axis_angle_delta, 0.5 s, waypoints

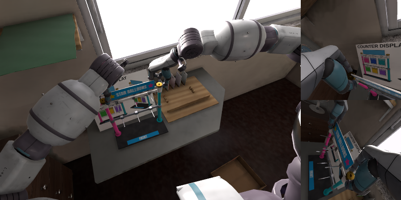R 655 151 341, 0 -1 -100, 56 83 -1, 13, tips 22 34 153, 23 81 155, 8 54 91. L 616 430 343, 0 -1 -100, -60 -80 0, 15, tips 21 -34 153, 23 -83 155, 8 -54 92. Base. Camera 132 279 865, 63 -9 -77, -21 -98 -5

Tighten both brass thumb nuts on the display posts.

right position: -0.1 0.0 0.0; rotation: 0.01 0.01 -1.00 23.8; gripper: 0.0; thumb: 0.1 1.5 -0.4; index: 0.2 -1.4 -0.4; middle: 0.0 0.0 -0.2
left position: 0.0 0.1 -0.1; rotation: 0.01 0.01 -1.00 23.8; gripper: 0.0; thumb: 0.1 -1.4 -0.4; index: 0.2 1.6 -0.3; middle: 0.0 0.0 -0.3
base: 0.0 0.0 0.0
